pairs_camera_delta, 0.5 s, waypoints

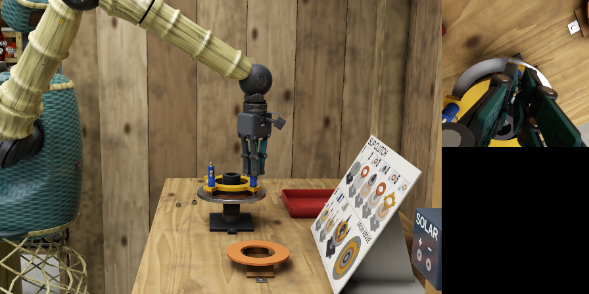R 87 55 1507, -1 98 18, -70 12 -70, 8. Base. Camera 512, 1 -98 -19

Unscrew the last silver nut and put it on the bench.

position x=+0 y=-2 z=-1 rotation rx=+1.3 ry=-63.6 rz=-12.1 grip=-8 | base forward=+0 left=+0 turn_left=+0.0
